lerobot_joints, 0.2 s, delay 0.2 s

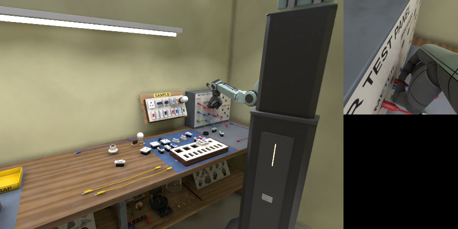R joints -70 28 77 -22 -81 98, 368 627 170, -9 50 -86, 93 -27 -26, 0, tips 23 42 129, 25 66 131, 8 54 76, -13 52 67. Torso joints 766. Base. Camera -1071 -144 551, 74 62 -26, 65 -76 0
{"j1.pos": -70.4, "j2.pos": 28.0, "j3.pos": 77.0, "j4.pos": -22.3, "j5.pos": -81.3, "j6.pos": 97.8, "grip.pos": 0, "thumb_x.pos": 22.7, "thumb_y.pos": 42.1, "thumb_z.pos": 128.6, "index_x.pos": 24.8, "index_y.pos": 65.7, "index_z.pos": 131.1, "middle_x.pos": 8.4, "middle_y.pos": 54.0, "middle_z.pos": 75.9, "ring_x.pos": -13.4, "ring_y.pos": 52.1, "ring_z.pos": 67.3, "t1.pos": 765.9, "forward.pos": 0.0, "left.pos": 0.0, "turn_left.pos": 0.0}

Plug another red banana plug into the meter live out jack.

{"j1.pos": -70.5, "j2.pos": 29.8, "j3.pos": 74.4, "j4.pos": -22.4, "j5.pos": -80.6, "j6.pos": 98.1, "grip.pos": 0, "thumb_x.pos": 26.7, "thumb_y.pos": 65.9, "thumb_z.pos": 114.6, "index_x.pos": 29.9, "index_y.pos": 42.6, "index_z.pos": 114.0, "middle_x.pos": 8.3, "middle_y.pos": 54.0, "middle_z.pos": 75.8, "ring_x.pos": -13.4, "ring_y.pos": 52.2, "ring_z.pos": 67.1, "t1.pos": 765.9, "forward.pos": 0.1, "left.pos": 0.0, "turn_left.pos": 0.0}
